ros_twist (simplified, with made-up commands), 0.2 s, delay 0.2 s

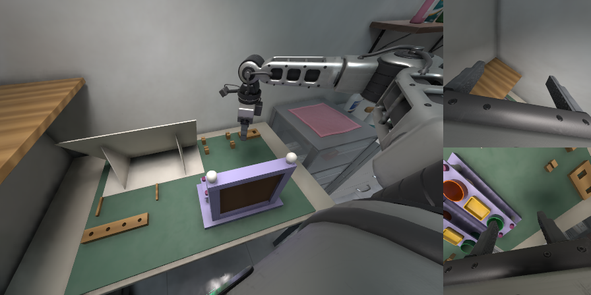R 443 -317 230, -2 -1 -100, 74 -68 0, 69. L 533 146 805, 85 27 -45, 30 -95 0, 110. Base. Head -29 46. Camera 111 -39 577, 61 -33 -72, -48 -88 0

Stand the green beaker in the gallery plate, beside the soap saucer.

right_twist: {linear: {x: 0.002, y: -0.001, z: 0.003}, angular: {x: 0.00, y: 0.00, z: 0.00}}
right_gripper: {position: 0.069}
left_twist: {linear: {x: 0.000, y: 0.000, z: 0.000}, angular: {x: 0.00, y: 0.00, z: 0.00}}
left_gripper: {position: 0.110}
cmd_vel: {linear: {x: 0.000, y: 0.000}, angular: {z: 0.00}}
head: {pan: 0.00, tilt: 0.00}
